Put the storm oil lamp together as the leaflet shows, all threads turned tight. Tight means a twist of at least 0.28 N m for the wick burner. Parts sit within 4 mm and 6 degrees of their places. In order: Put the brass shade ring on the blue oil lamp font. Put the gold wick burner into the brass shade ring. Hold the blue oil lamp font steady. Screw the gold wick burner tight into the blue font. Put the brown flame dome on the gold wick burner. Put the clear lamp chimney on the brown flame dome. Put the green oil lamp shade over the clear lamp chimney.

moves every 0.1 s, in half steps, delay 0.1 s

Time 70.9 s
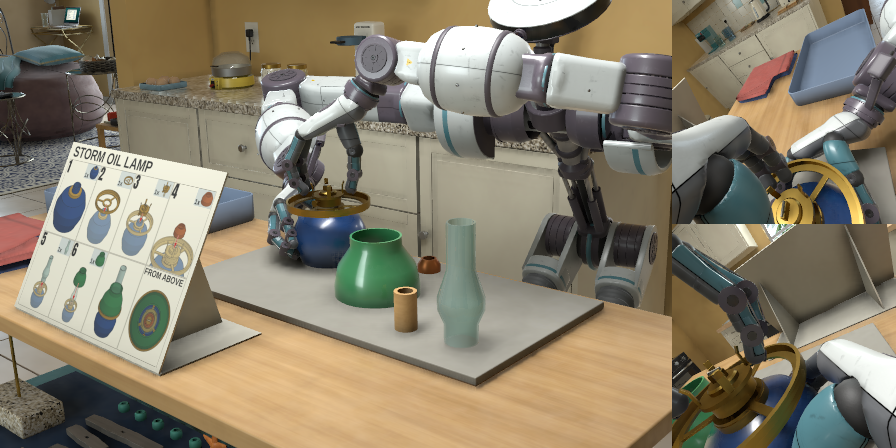C516 R485625662558545432424499435119t521479649i530633652m506624655e462583828 L491599660501600501600499495064t522484653i534400655m509400655e617551603

L498500502500412500500
L497500503500406500500
L497496503498400500500
L496500501498394500500e416446562
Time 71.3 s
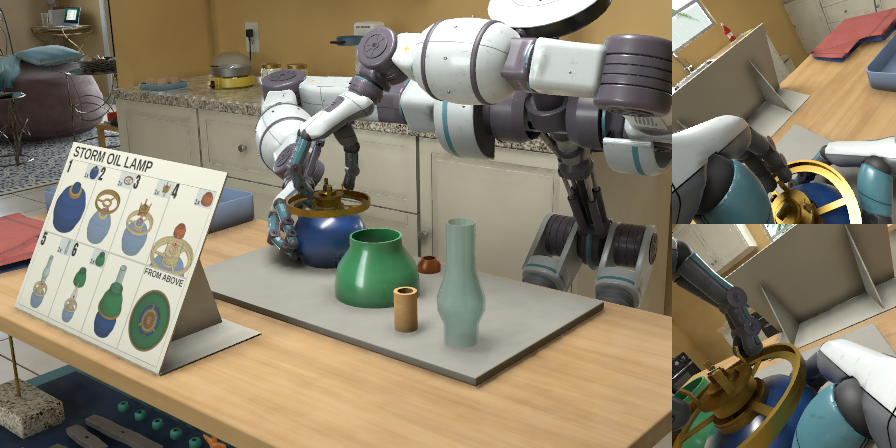C516 R485625662558545432424499435119t521479649i530633652m506624655e462583829 L491599661500600502587499549064t522484653i534400655m509400655e610547607

L496502499498388498500
L496500499500382498500e399464579
L496504499499378496500
L498506498499376496500m500501500e403494578
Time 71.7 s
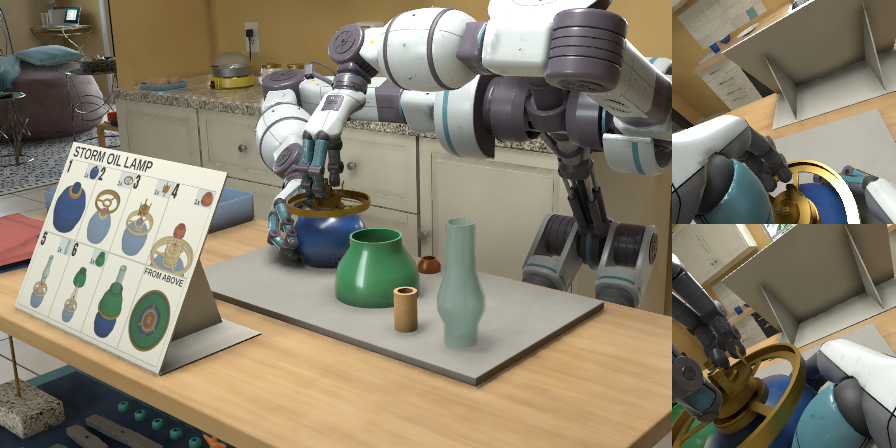C516 R485625662558545432424499435119t521479649i530633652m506624655e462582828 L490599660498600502515498599064t522484653i534400655m509400655e588538624

L498514498497386497500t500496500i500504500m500505500e419484578
L500516498497400497500t500495500i500505500m500506500e441466575
L500512500499428496500i500505500m500506500e462468558
L500504500499462496500t500496500i500506500m499501500e479482534
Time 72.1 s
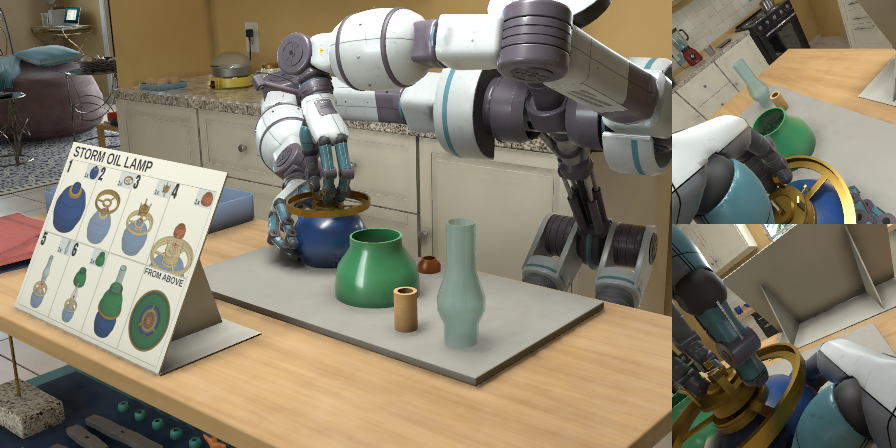C516 R485625662558545432424499435119t521479649i530633652m506624655e462583829 L490601660498600501447499585059t522482653i534403655m510402655e577535635

L500502500500486498500t500496500i500502500m499500499
Lt500496500i500500499
Lt500496500
Lt499500500i500502500m500501500
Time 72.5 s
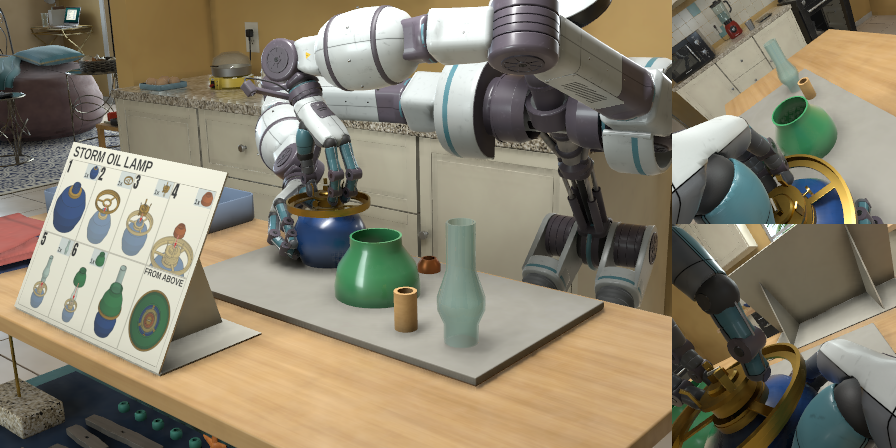C516 R485625662558545432424499435119t521479649i530633652m506624655e462583829 L490602659499600500433500574053t522477653i534405655m509401655e575533639

Lt500495499i499506500m500504499
Rt503523505i498479505 Lt500490498i499509499m500507498
Lt501487498i499509499m500508499
Lm500507499
L500500502500520500500i499509499m500508499
L501500504500552500500e523512468
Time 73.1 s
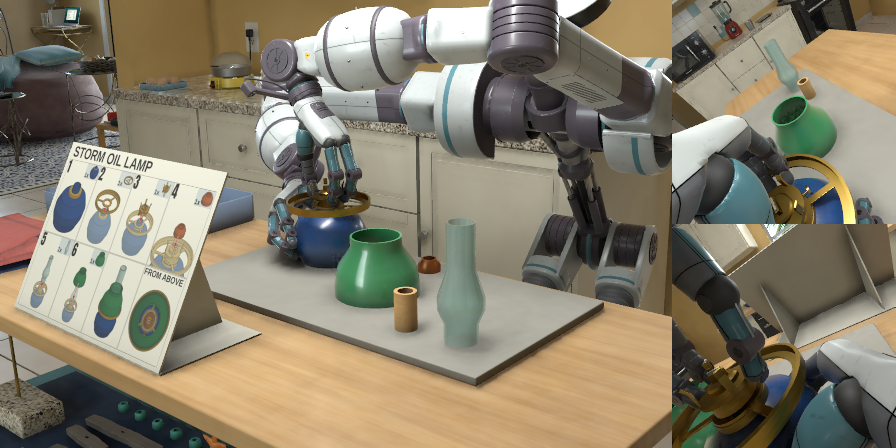C516 R485625662558545432424499435119t522479649i530634652m506624655e462583829 L490602659500600500434500575050t522475653i534407655m509403654e575533639

L501498504500584500500t500488498
L502500502500608500500
L503498503498620502500
L505498503498624502500e596504425
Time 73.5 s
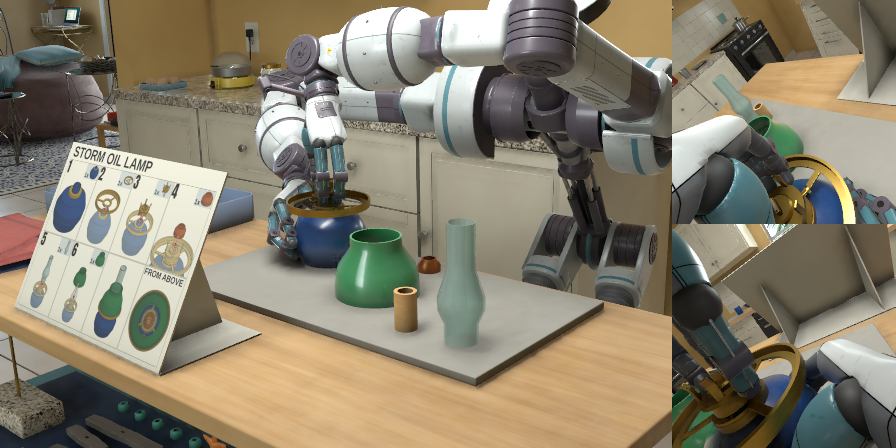C516 R485625663558545432424499435119t522479649i530634652m506624655e462583829 L490602660501600500492500600050t522476653i534408655m509404654e587534627

L504498501500622502500
L504498499500618502500e603536421
L503498497500612502500
L505498497501604504500e588558435
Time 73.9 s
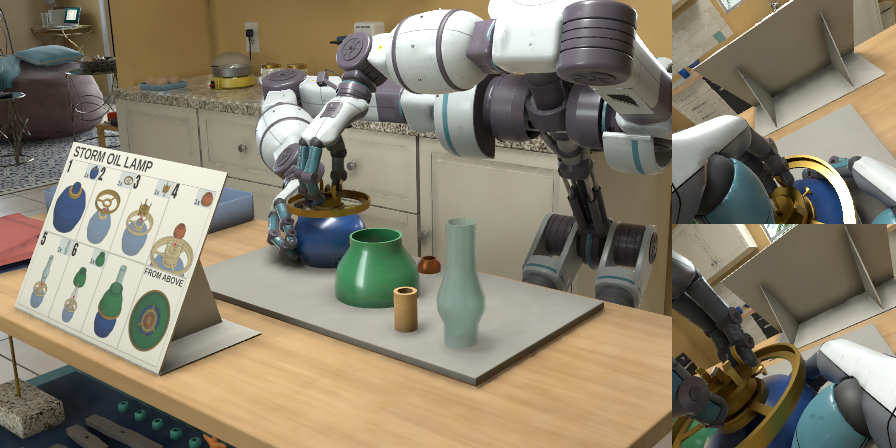C516 R485625663558545432424499435119t522479649i530634652m506624655e462583829 L491602661502600500563499577050t522476653i534408655m509404655e601538615

L503498495501596504500
L503498495500590502500
L501500494502584502500
L501500494502580502500e521566475
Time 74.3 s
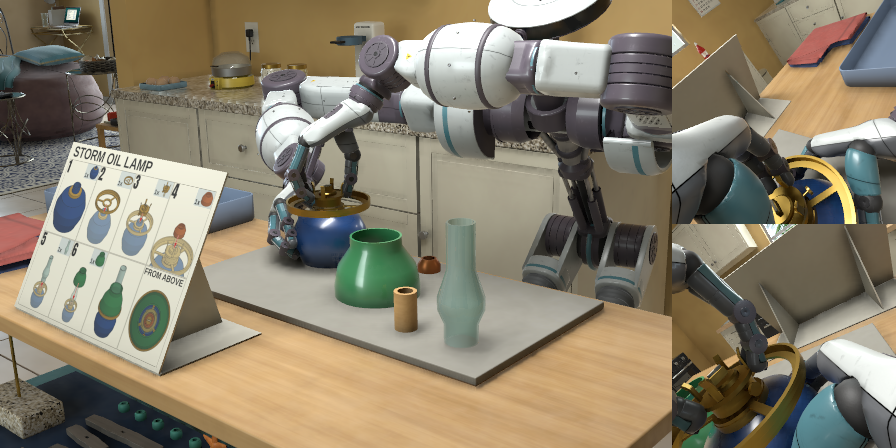C516 R485625662558545432424499435119t522479649i530634652m506624655e462583829 L491602661501600499598499517050t523477653i534409655m509405655e615550604

L501500494502578502500
Rt500524505 L499500494502578502500
L499502494502578500500
L499502494500582500500
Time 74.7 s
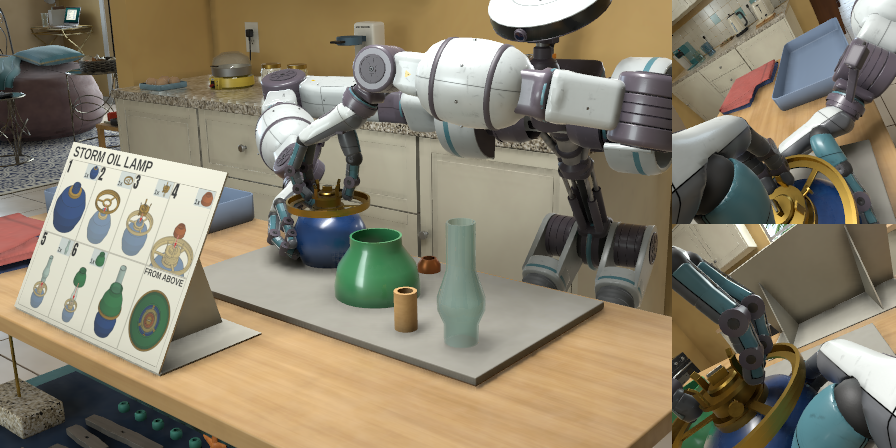C516 R485625662558545432424499435119t523479649i530634652m506624655e462583828 L492602661501600499592499461050t523477653i534408655m509405654e616563601

L499504496500584500500t498487498i499506499m500504499e444556515
L497504497502566500500t499494499i500503499m500502499
L497502497502536500500t500501500i499500500m500499500
Li500499500
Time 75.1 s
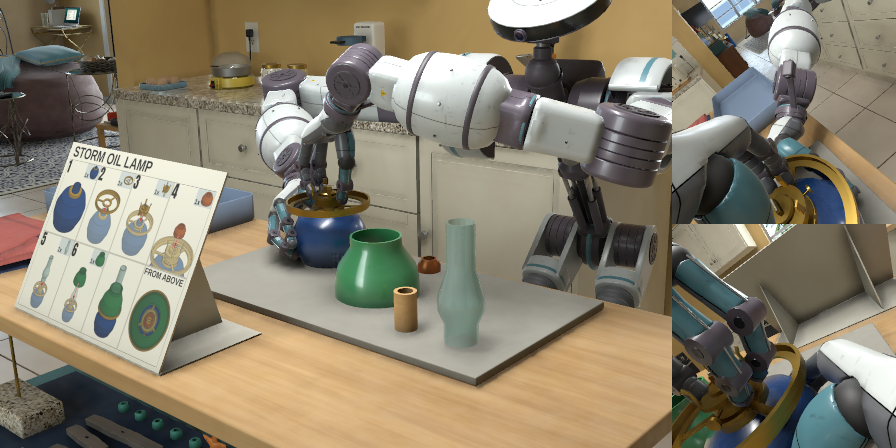C516 R485625662558545432424499435119t522479649i530634652m506624655e462583828 L492602660500600500556500417051t524477653i535408655m509405654e606576603

L498502498500502498500t499501500m500499500
Li500499500m500499500
Lt499502500i500498500m500498500
Lt499506500i500494500m500494500
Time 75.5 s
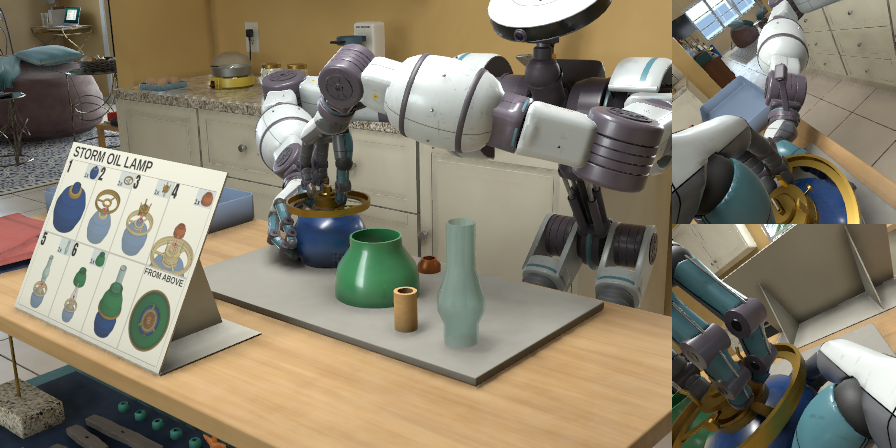C516 R485625662558545432424499435119t521479649i530634652m506624655e462583829 L491602660501600500553500415054t524479653i535406655m509403654e605576603

Lt498506500i499492500m500496500
Lt498504500i499495500m500498500
Lt498501500i499499500m500501500
L502492500500478500500
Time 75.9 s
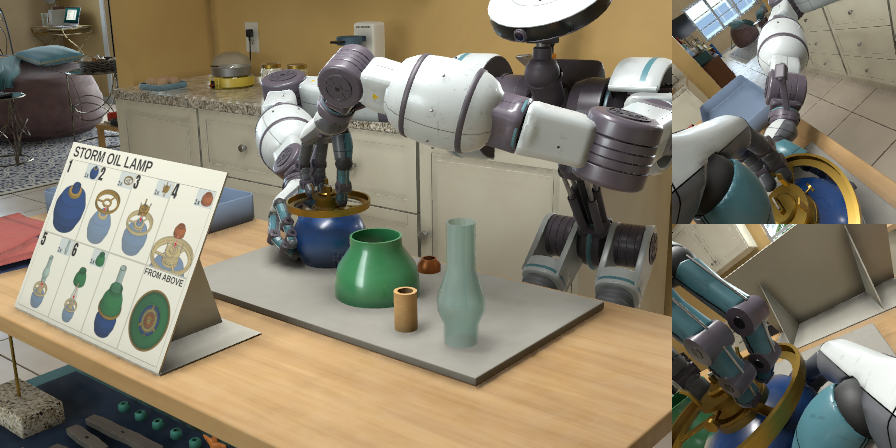C516 R485625662558545432424499435119t521479649i530634652m506624655e462583829 L491602660501600500553500416065t522485653i534399655m509399654e605576604

L502480500500444500500t499499500e546454485
L502478500500424502500e556432485
L500486502500420502500e555430489
L500496502500420502500e543428498
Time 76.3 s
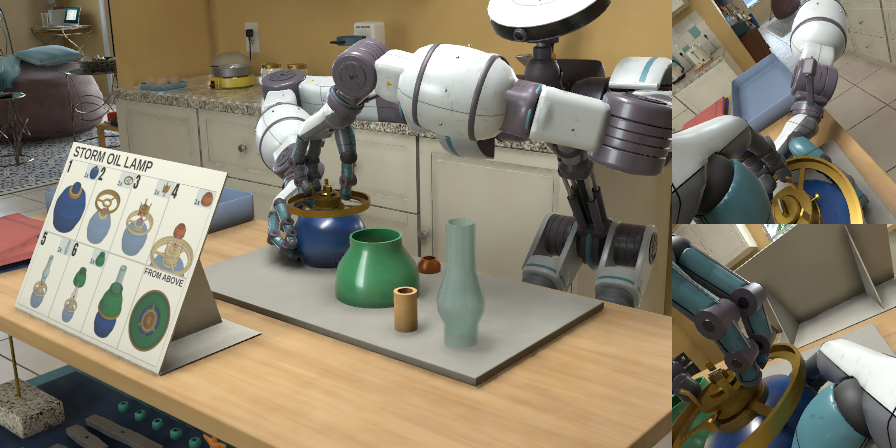C516 R485625662558545432424499435119t521479649i530634652m506624655e462583829 L492600660501600500578499437064t521484653i533400655m509400654e611568601

L498496502501420504500
L498496502501420504500
L498498502500420502500e491452516
L498500502500416502500e471484515
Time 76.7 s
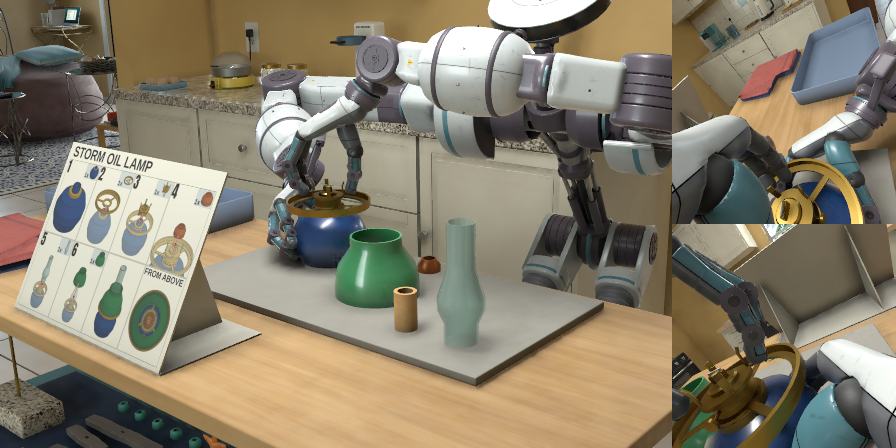C516 R485625662558545432424499435119t521479649i530634652m506624655e462583828 L491599660501600501600499498064t521484653i533400655m509400654e617551603

L498500502500410502500
L497500503500404500500
L497498503498396500500e425438556
L495500503498390498500e409438570
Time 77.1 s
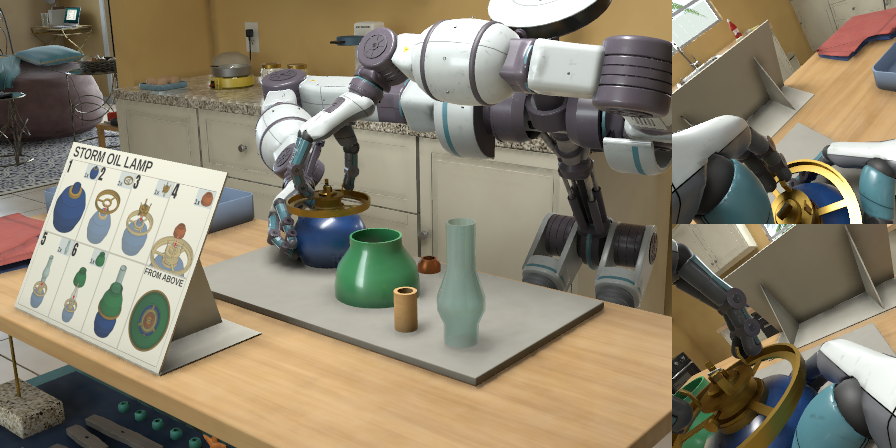C516 R485625662558545432424499435119t521479649i530634652m506624655e462583829 L491600660500600502585499552064t521484653i533400655m509400654e609547607

Rt503524505 L496500501498384498500
L496502501500380498500e397470579
L498506498499378496500e402472584
L498508498499380496500t500498500i500502500m500502500e411472586
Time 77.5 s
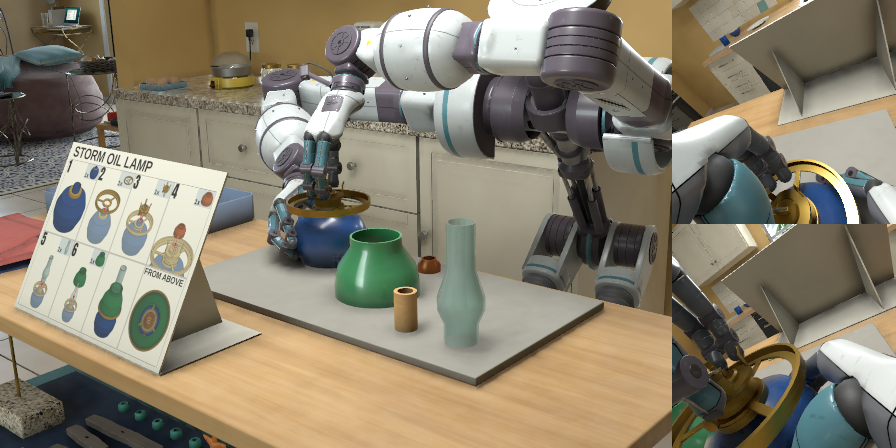C516 R485625662558545432424499435119t522479649i530634652m506624655e462582828 L490600660498600502509498600064t521484653i533400655m509400654e586537625

L498512498497392497500t500495500i500505500m500505500e426486572
L498516498497410497500e446488560
L500512498499442496500t500496500i500505500m500501500e466490541
L500504500500472498500t500496500i500506500m500499500e485492522
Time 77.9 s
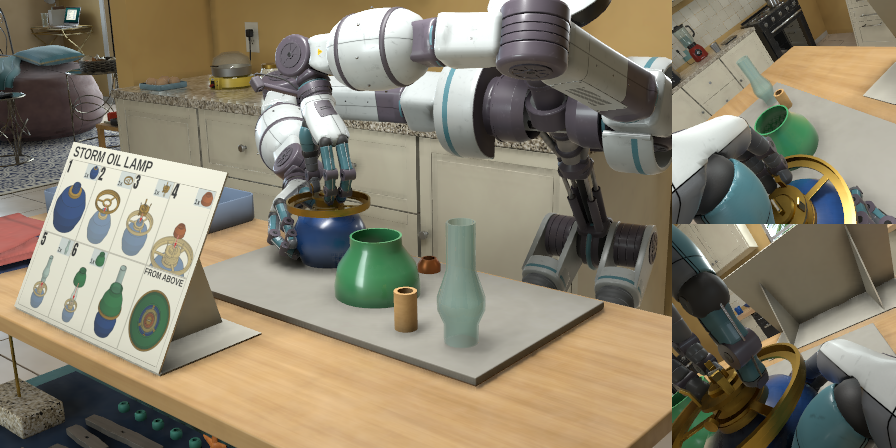C516 R485625662558545432424499435119t522479649i530634652m506624655e462583829 L490602660499600500441499580056t522480653i533404655m509402655e575534637

Lt500496500i500501500
Lt500496500
Lt500501500i500502500m500501500
Lt500491498i499508499m500506499
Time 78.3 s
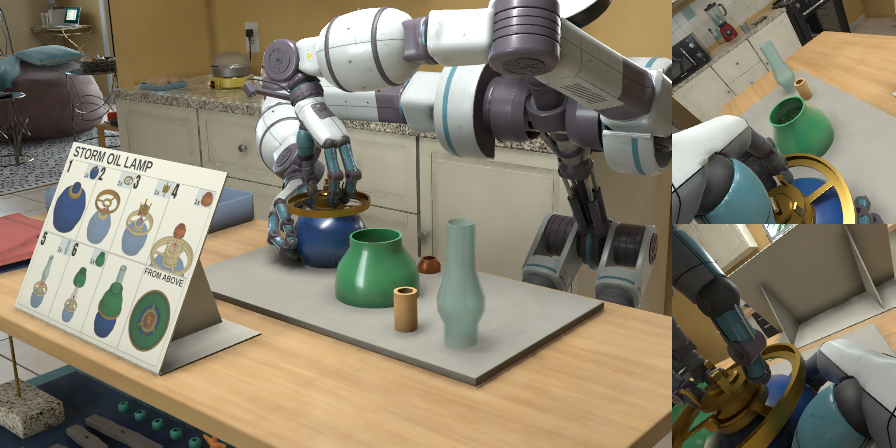C516 R485625662558545432424499435119t522479649i530634652m506624655e462583829 L490602660499600500435500576053t522477654i534405655m509401655e575534638

Lt501480496i499514498m499511498
L500500502500504500500t502471493i498517497m499515497
L500500502500530500500m499514496
L501500504500562500500t502471493i498517496m500515496e531504466
L503498503500588500500t502472493e547512446
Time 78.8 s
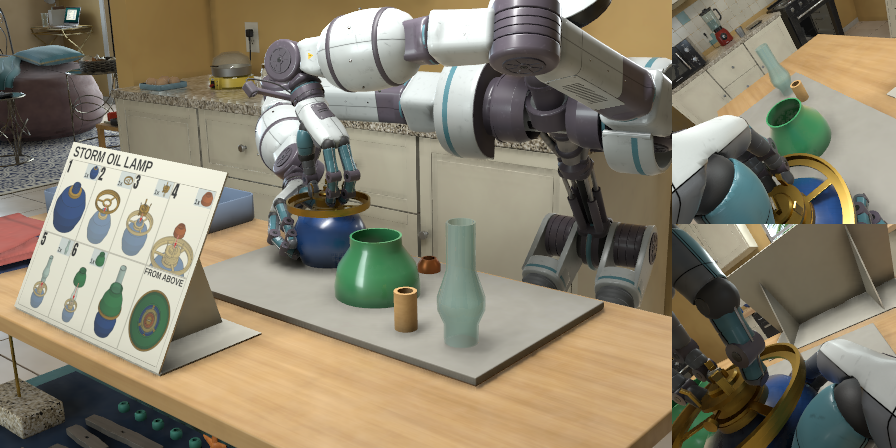C516 R485625662558545432424499435119t522479649i530634652m506624655e462583829 L490602660500600500442500581049t522474653i534407655m508403654e576533638

L502498502500604500500
L502498502498612502500i498516497
L504498501498614502500e591506430
L504498501498614502500
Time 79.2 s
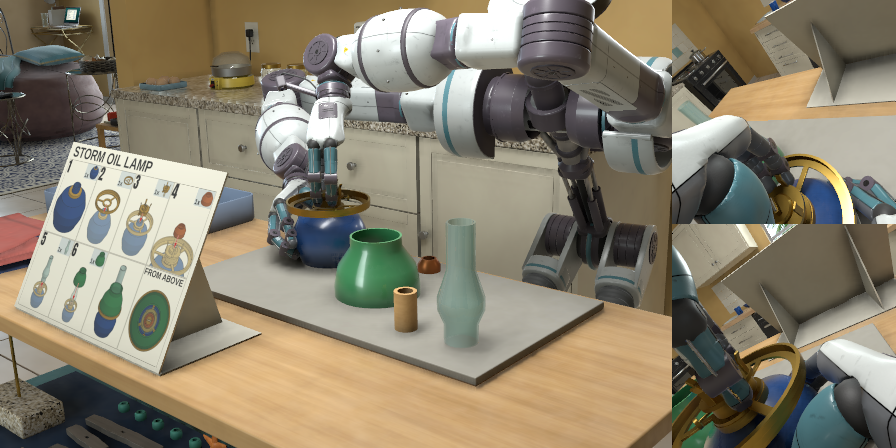C516 R485625663558545432424499435119t522480649i530634652m506624655e462583829 L490603660501600500509500600048t522475653i534409655m508404654e588535626

L504496499500614502500e601536423
L505498497500608502500
L505498495500602502500e582558438
L503498495501590504500
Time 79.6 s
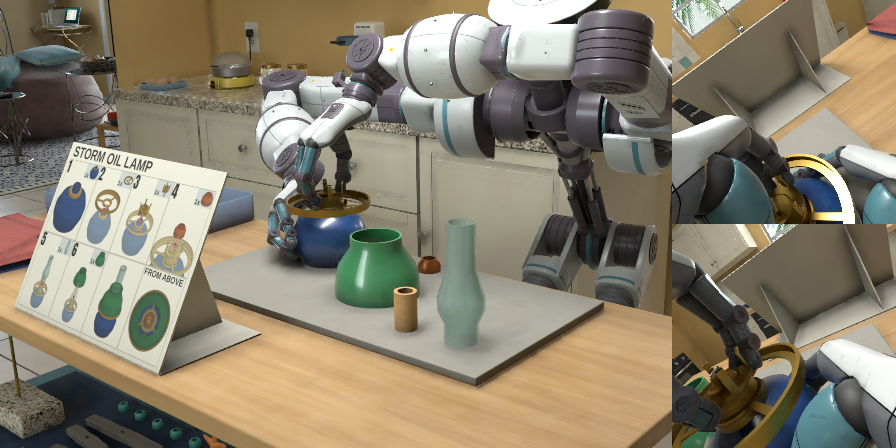C516 R485625662558545432424499435119t522480649i530634652m506624655e462583829 L491603661502600500578499563048t522475653i535409655m508404654e606541611

L501498496501574504500
L501498496500564502500e533546474
Rt500524505m501496500 L499498496500562502500
L499500494502564502500t500470493m500513497
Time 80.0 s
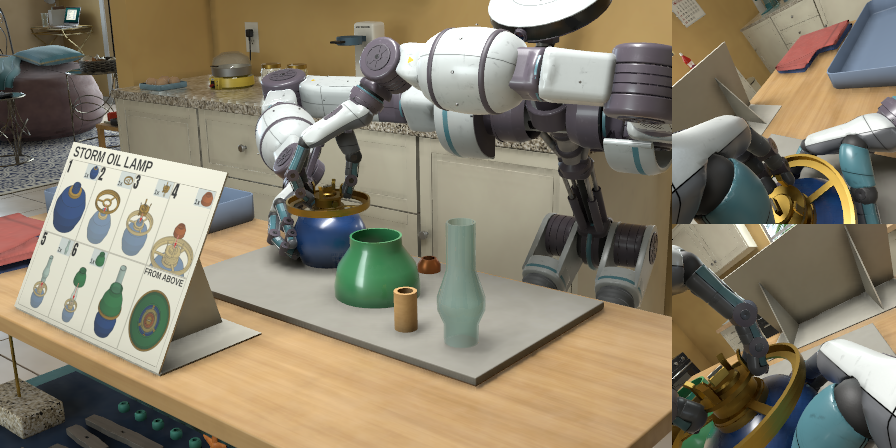C516 R485625662558545432424499435119t522480649i530634652m506624655e462583829 L492603661501600499599499511048t523475653i535409655m508405654e615552603

L501500494502564502500
L499500496500562502500t496470492
L499500496500562502500e487554495
L499502496502564500500t493471492
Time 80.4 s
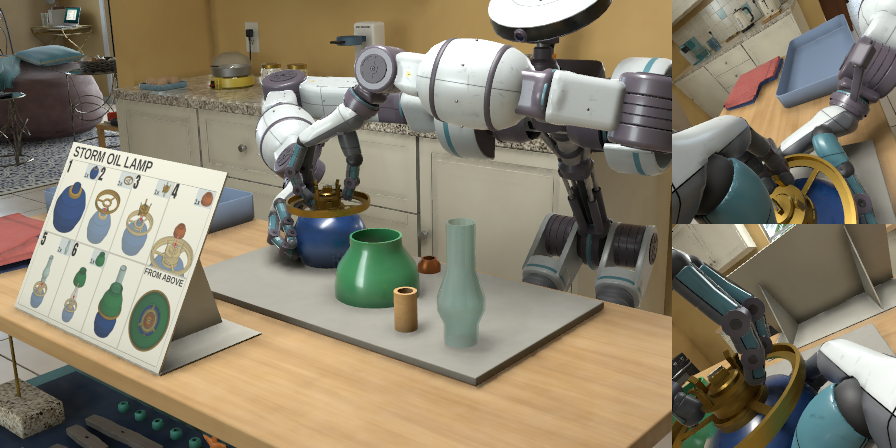C516 R485625662557545432423499436119t522480649i530634652m506624655e462583829 L492603661501600499592499461047t527474653i534408655m508405654e615565600

L499504496502564500500
L497504497500548500500t491473493
hold
Rt496524505 L495504495500508500500t488474493m501514496
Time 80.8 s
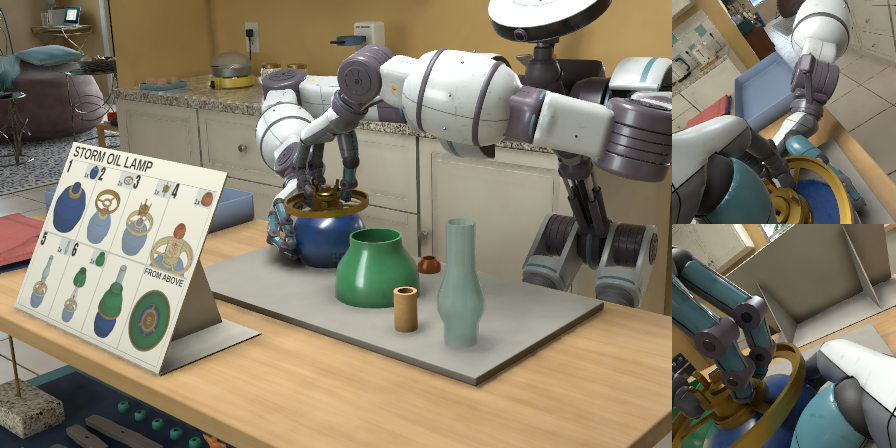C516 R484625662557545431423500436119t525480649i529634652m506624655e462583828 L492602661500600500573500432043t529472653i534412654m508405654e611572601

hold
Rt495523504i499477506
Lt495478495i499509498m501512497
Rt494523504i500477506 Lt494490498i499504499m501506499
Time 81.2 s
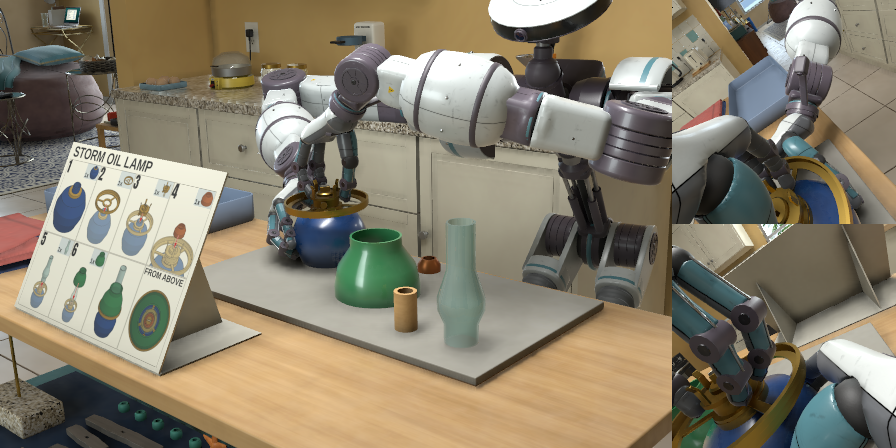C516 R484625662557545432423501436119t524480649i529635651m506624655e462582828 L492602661500600500572500430043t529472653i534413654m508405654e610573601

Lt499500500i500499500m499500500
Lt499500500m500499500
Lt498500500
Lt497500500i499500500m500499500
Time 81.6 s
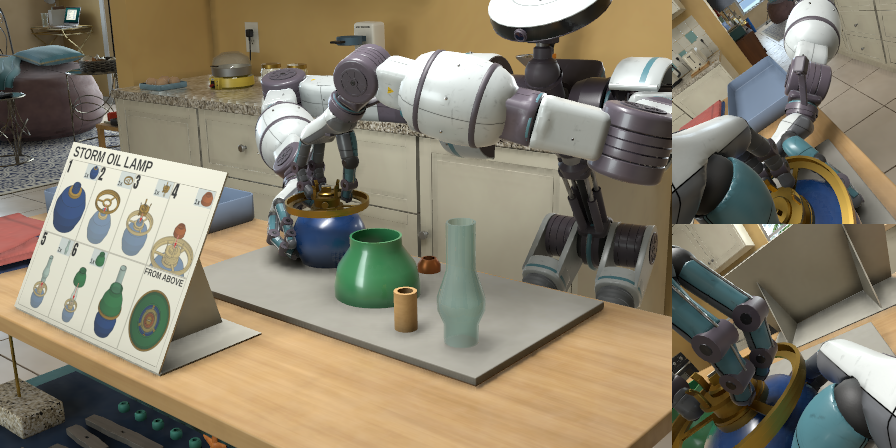C516 R485625662558545432423501436119t522480649i530635652m506624655e462582828 L492602661500600500571500430047t532474653i535410654m508404655e610573601

Lt496501500i499499500m500498500
Lt494506500i499494500m500494500
Lt490510500i499490500m500493500
Lt489510500i499490500m501495500
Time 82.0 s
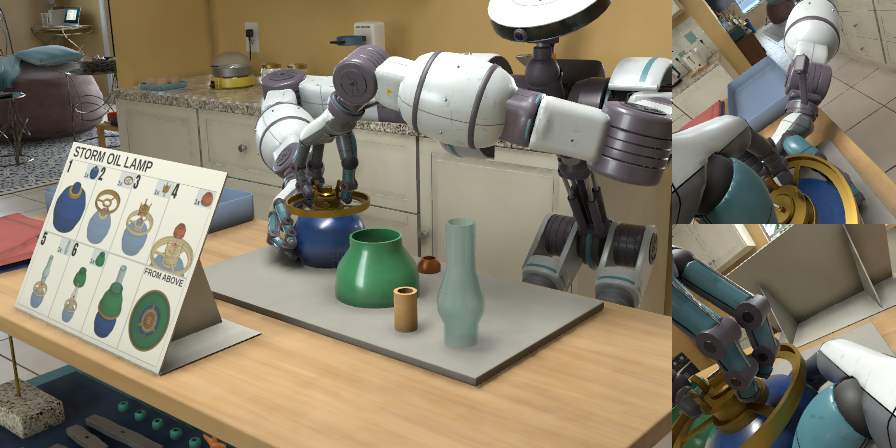C516 R485625662558545432424500435119t520480649i531634652m506624655e462583828 L491603660500600500571500430058t527480653i534404655m508399655e610574601

Lt493505500i500495500m501499500
Rt500523505i498477506 Lt498501500i500499500m501502500
Lt501498500i500502500
Lm500502500
hold
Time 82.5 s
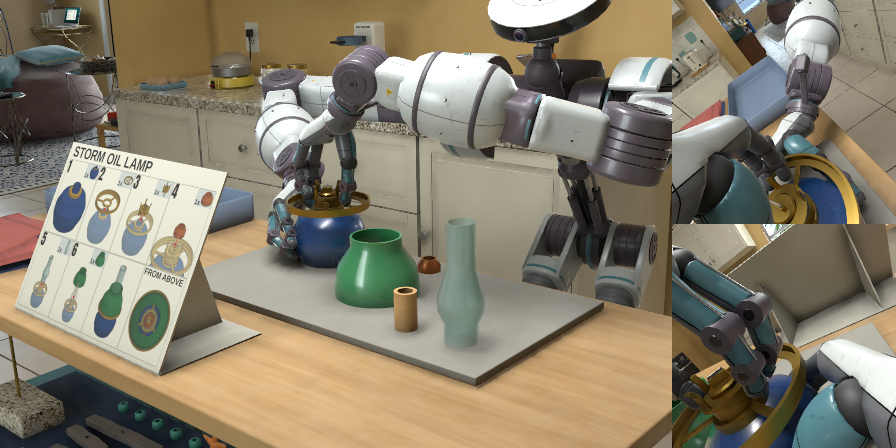C516 R485625662558545432424500435119t520479649i531634652m506624655e462583828 L491603660500600500571500430064t522484653i533400655m509400655e610574601

Rt501523505 Lm500501500
hold
L500500500500498500500
L500500500500484500500e514480497
Rt502524505i497478506 L502500500500462500500
L502496500500442500500
L500498502500428500500e533436499
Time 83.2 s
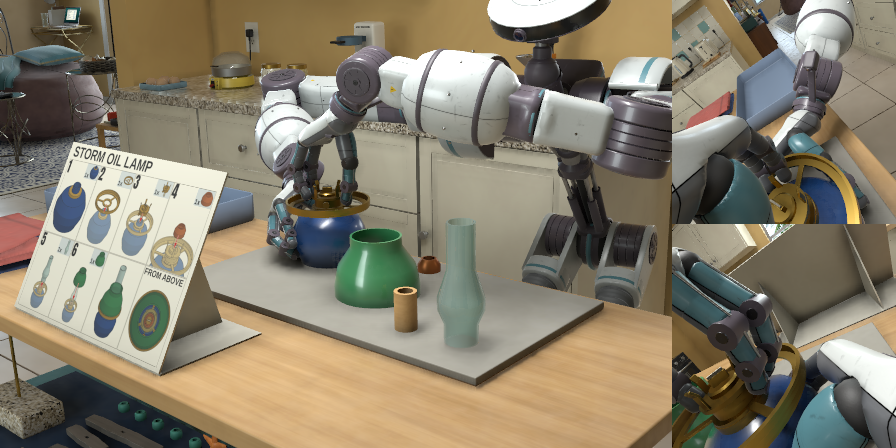C516 R485625662558545432424500435119t520479649i530634652m506624655e462583828 L491603660501600500580499439064t522484653i533400655m509400655e612570601

L498496502500428502500
L498498502500436502500i500501500m500501500
L500500500500454502500t500496500i500504500m500504500e506456509
L500498500498474502500t500495500i500505500m500505500
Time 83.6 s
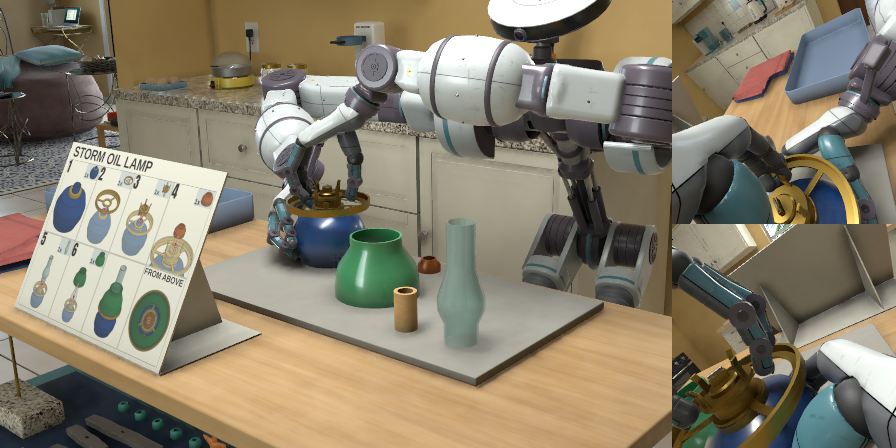C516 R485625662558545432424499435119t521480649i530634652m506624655e462582828 L491603661501600501599499485063t522484653i533400655m509400655e617558601

Li500505500m500505500
L500500500t500496500i500505500m500505500
L500502500500500500500t500496500i500505500m500505500
Rt503523505 Lt500499500i500501500m500501500
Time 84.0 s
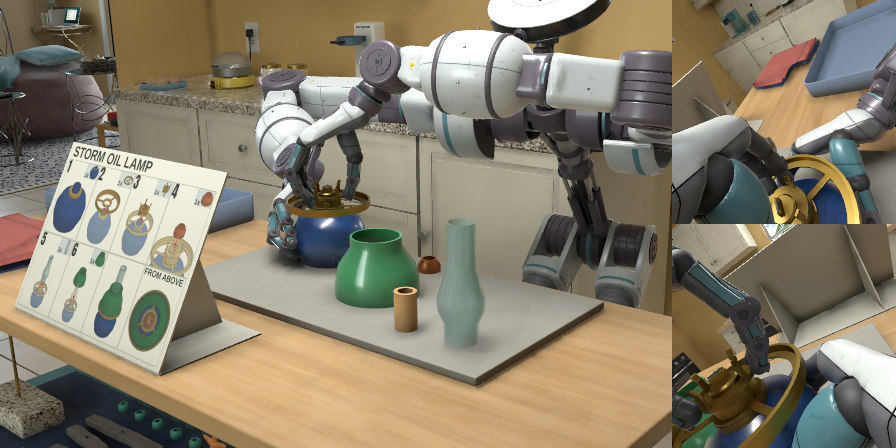C516 R485625662558545432424499435119t521480649i530634652m506624655e462583829 L491603661500600500600500496053t522479653i533407655m509406655e617554602

Lt500488498i500505499m500506498
Lt501477496i499510498m500511497
Lt502470493i499514497m499514495
Lt502472494m499514496
L502500500500514500500t502470493i498515497m499516496
L502500498500534500500
L502500498500546500500t501471493
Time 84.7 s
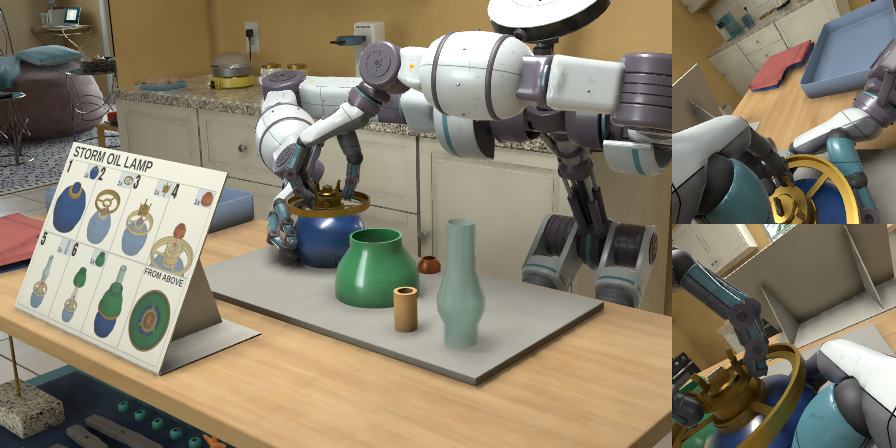C516 R485625663558545432424499435119t522480649i530634652m506624655e462583829 L491603661500600500599500485049t525477653i533408654m508407654e617557601

L500502498500548500500t498471493m501515496
L500502500500550500500e487540497
L502502500500550500500t493471493
L502502500500538500500
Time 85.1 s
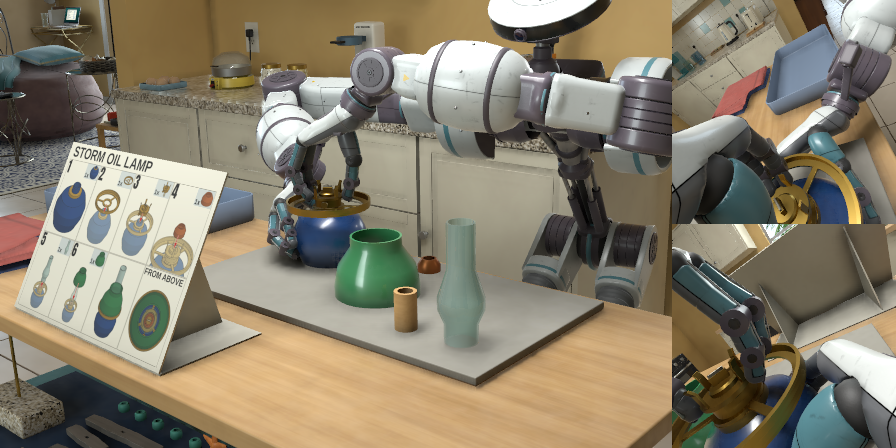C516 R485625663557545431423499436119t522480649i530633652m506624655e462583829 L491602660500600500588500453048t529476653i533407654m508409654e615565600

Lt491471493i500517497m501513496
hold
Lt489472493
Rt501521505i498481505 Lt495476495i498514498m501512497
Rt500509503i499492503m500498500 Lt495488498i499506499m501506499
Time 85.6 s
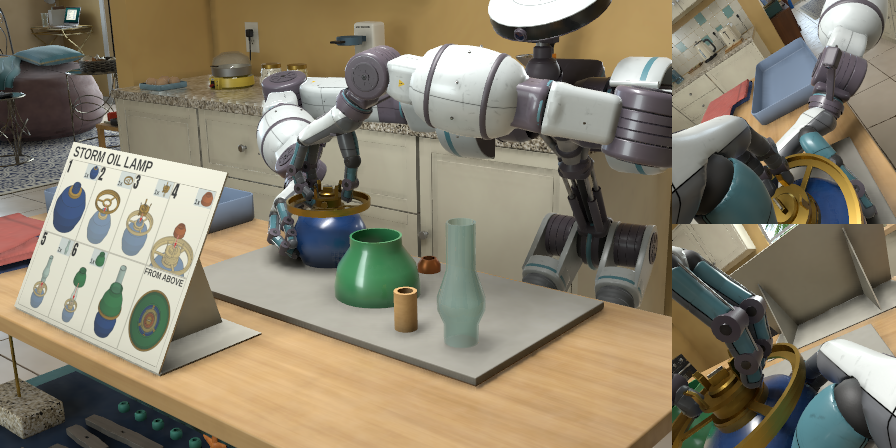C516 R485625663557545431423499436119t522479649i530634652m506624655e463584829 L491602660500600500585500448048t529476653i534408655m507408654e614567600

R500500498t500500499i500501500m500501500 L500502500500506498500t500501500i499500500m500501500
Li500499500m500499500
R498500498t500500499i500501499m500501500 L500502500500506500500t499501500
R498498500t500499500i500501499m500501500 L502502502500506500500t499500500i500499500m500499500
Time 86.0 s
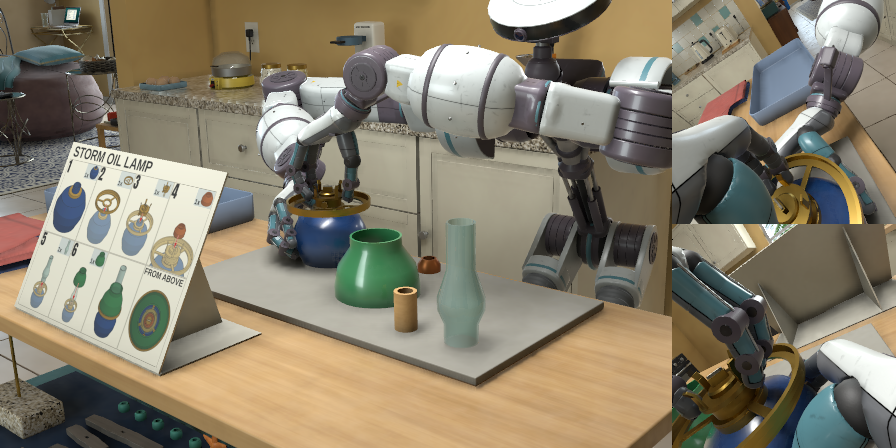C516 R485625663557545432424499435119t522477647i530634652m506625655e462584829 L491602660500600500584500445052t530478653i534406655m507407655e614567601

R498496502t500499499i500503498m500503500 L502500500t499501500i500498500m500498500
R490492509t500496497i499506495m500507498 L500494500t498505500i500495500m501494500
R482486519500500500500t506492494i499507494m500514494 L500486500500502500500t494509500i500491500m502491500
R472478531t502490493i500513490m500513492 L500478502t494507500i500494500
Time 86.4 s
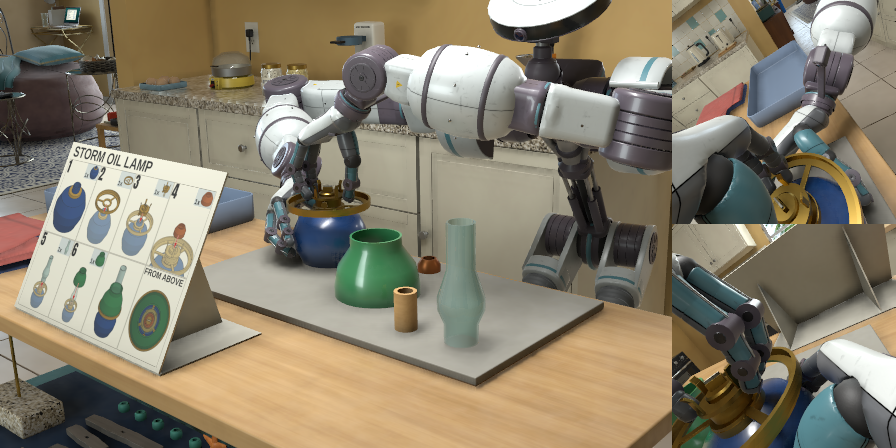C516 R483624664558545432424500435119t522474645i530637650m506630654e463586831 L492602660500600500583500444058t529481653i534402655m507403655e614568601

R461470546t497490493i501512491m500512491 L500468502t495503500i500498500m501497500
R451462556t496496498m500512492 L500464500t497500500
R446458562t498498499i500503498 L500470500e499476504
R453462554t500502501m500505497 L500480500e497480505
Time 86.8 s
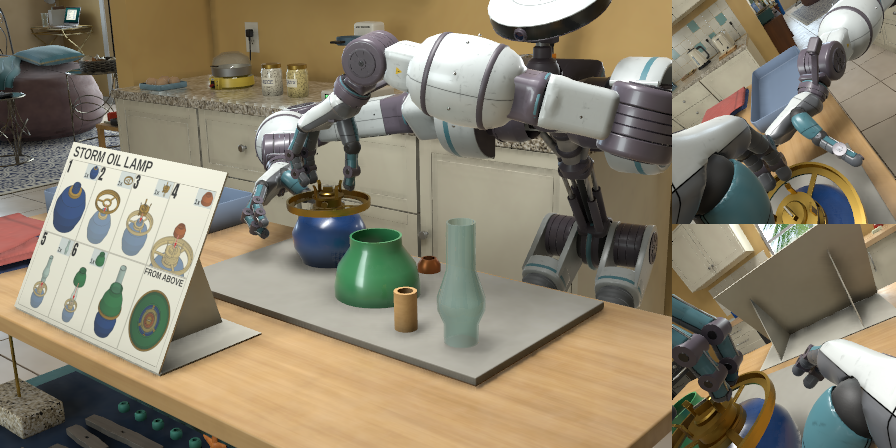C516 R473616676558545432424500435119t521465639i530649640m506648643e475608843 L492595660500600500582500443068t522486653i534398655m509398655e613564601

R466472539t500502501e527540520 Lt499500500
R480484521
R492494508 L500504498
hold
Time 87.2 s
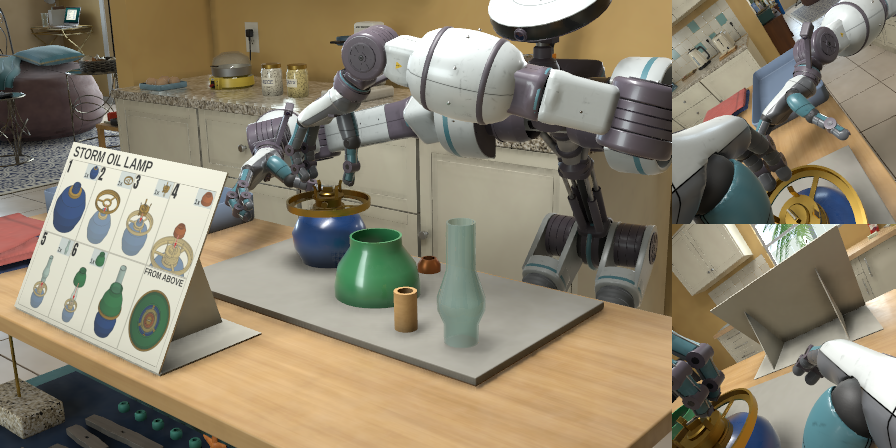C516 R469612682558545432424500435119t521466640i530649641m506649642e479614846 L492594660500600500582500443067t522486653i534398655m509398655e613564602

hold
hold
Li500499500m500501500
Lt499506501i497493501m499511497
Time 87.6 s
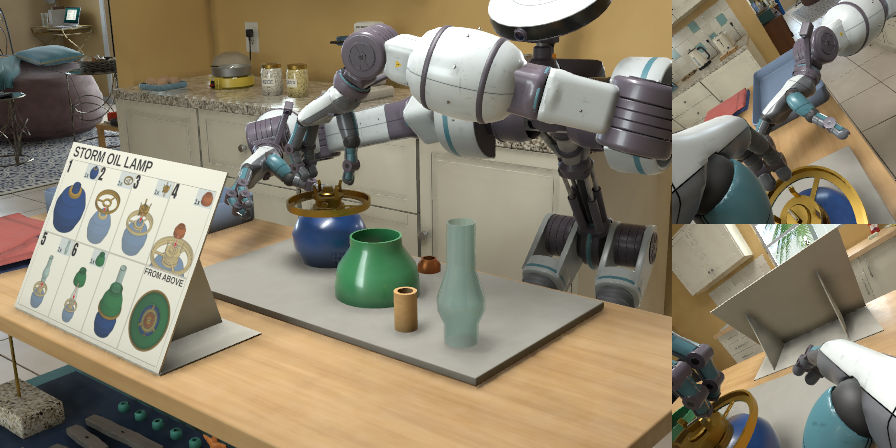C516 R469612682558545432424500435119t521467640i530649641m506649642e479614846 L492594660500600500582500443067t522486653i534398655m509398655e613564602

Lt500515501i494483501m498532479
Lt500523500i492480500m499542456
Lt501521498i493484498m500532449
Lt500514498i493489497m501516465
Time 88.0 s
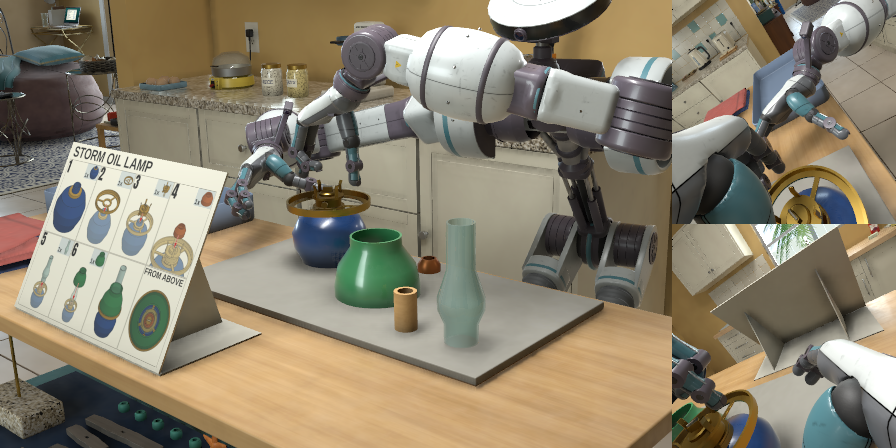C516 R469612682558545432424500435119t521467640i530649641m506649642e479614846 L492594660500600500582500443079t521508653i526377655m507441613e613564602

hold
Lm501502492
Lm501501494
L502496500t500496501i500503501
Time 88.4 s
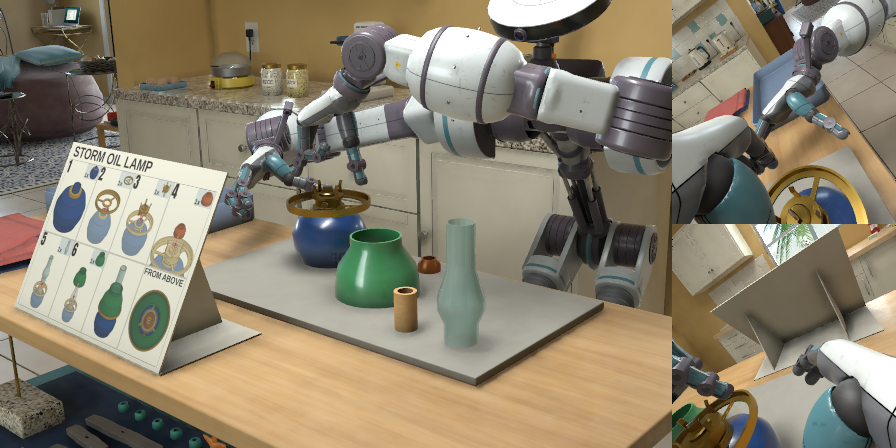C516 R469612682558545432424500435119t521467640i530649641m506649642e479614846 L492594660500600500582500443085t521513652i522371653m508446595e613564602

L507488496500498500500t500492502i500506502m500500498
L522476489500496500500t500489501i500509501
R500500500 L543464480500494500500t500488501i500510501e543476490
L565464469500492500500t500489500i500510500e568478482
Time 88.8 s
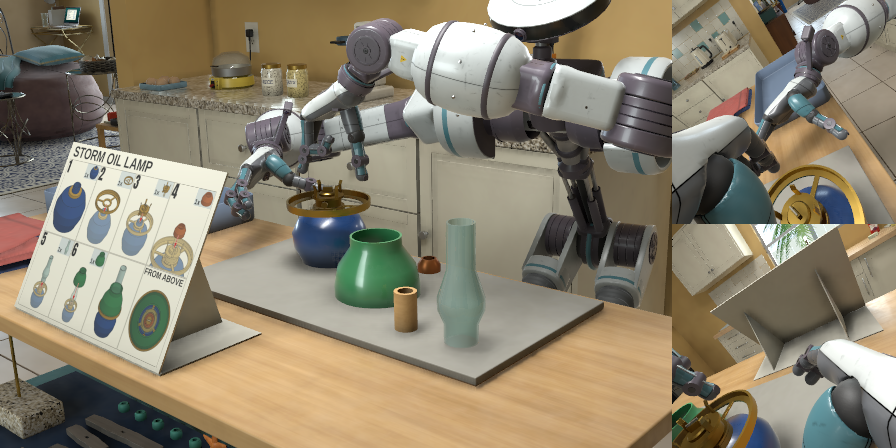C516 R468612682558545432424500435119t521467640i530649641m506649642e479614846 L496590658500600500584500445068t521502654i522381655m508446593e618561600

L587472459500490500500t500490500i500510500e591490477
L600496452502490500500t500490500i500510500e605508476
L599514450502490500500t500498500i500503500e612514478
L594542454502490498500t500489500i500511500m500500498e605528482
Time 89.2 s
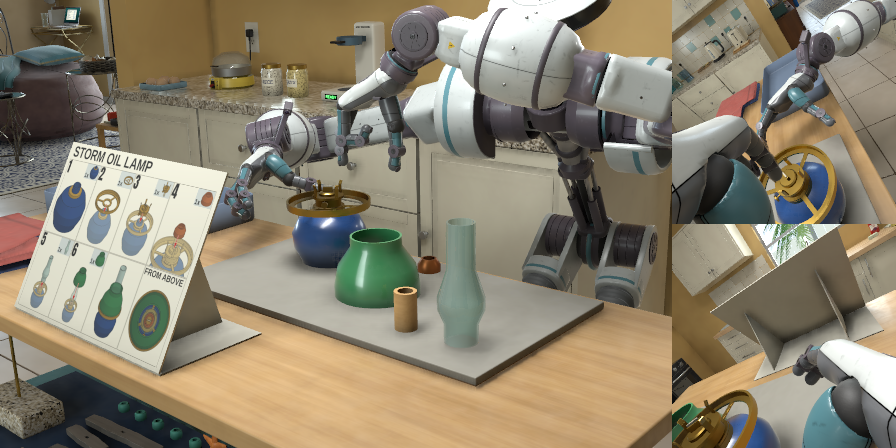C516 R468612682558545432424500435119t521467640i530649641m506649642e479615846 L515587649499600500588501452052t521491654i522392655m508446593e639561595

L583562460500490498500t500501500i500502500m500500501e599540485
L570582465500490498500i499500500m500500501e588546490
L557594472500490498500t500502500i500498500m500500501e579544494
L545600479502490498500e561548496
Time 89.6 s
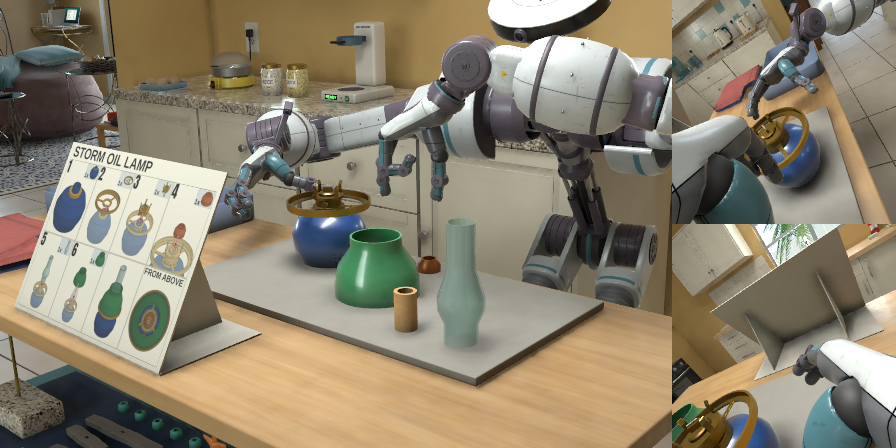C516 R468612682558545432424500435119t521467640i530649641m506649642e479615846 L529601642500600500591500458051t521491654i521394655m508446593e654568593

L530596487500492500500e543546498
L517580492500494500500e529536500
L507552496500496500500
L504530499
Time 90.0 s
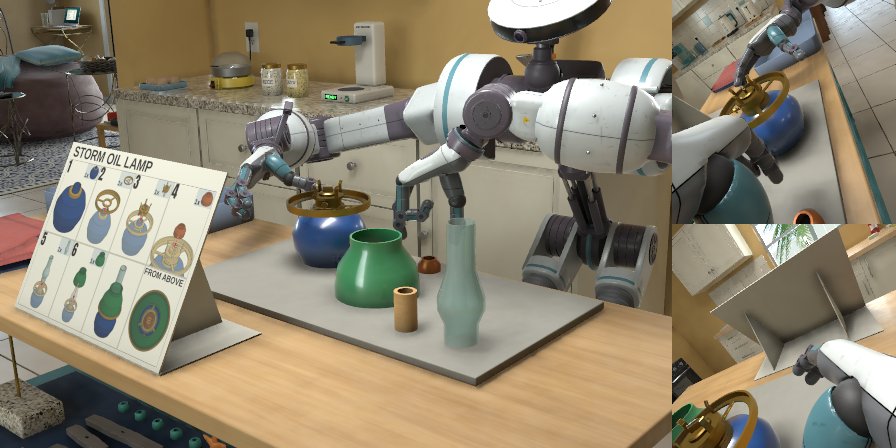C516 R468612682558545432424500435119t521467640i530649641m506649642e479615846 L535619639500600500593500463049t521489654i522395655m508446593e665577593

L502512500500498500500
L500502500
hold
hold
L500504500t500498500i500502500
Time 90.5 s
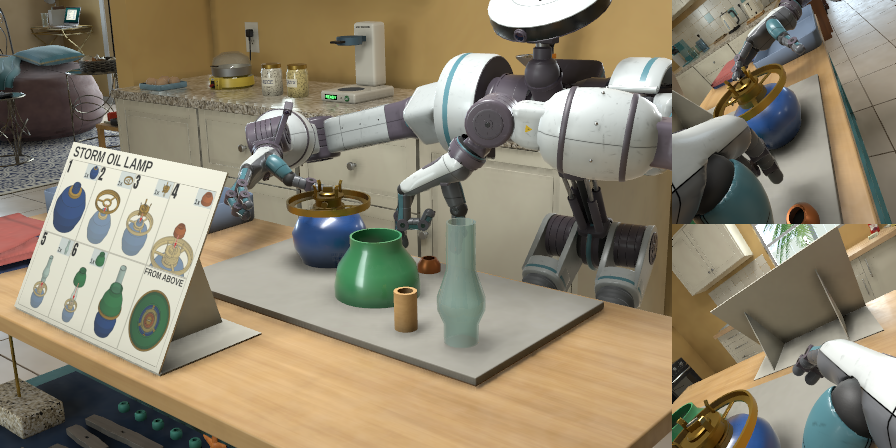C516 R468612682558545432424500435119t521467640i530649641m506649642e479614846 L535621639500600501593500464049t521489654i522395655m508446593e666579593

L500512502t500495500i500506500
L502524502t500492500i500509500
L502532502498500498500t500490500i500510500
L500534500t500498500i500502500
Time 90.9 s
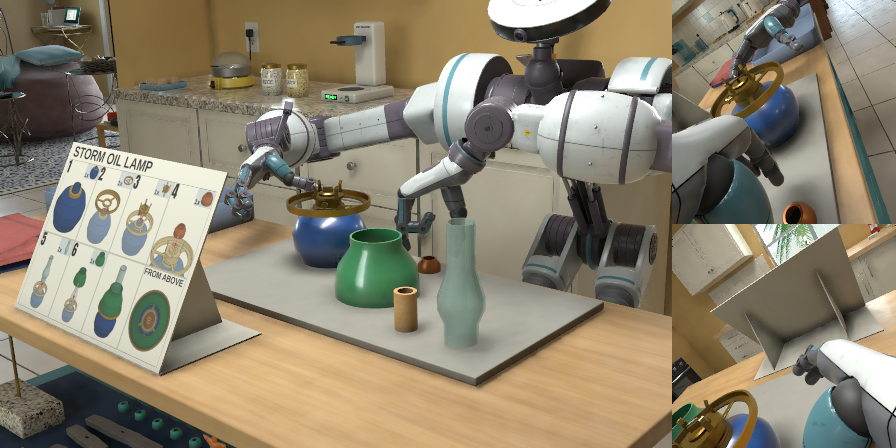C516 R468612682558545432424500435119t521467640i530649641m506649642e479614846 L536625640500600500593500464040t521484654i522402655m508446593e666581593

L500528500t500495499i500506499m500500497
L500520500t500500499i500502500m500501500
L500512500t500496500m500500501e502502500
Lt500498500i500502500m500500501e502496500
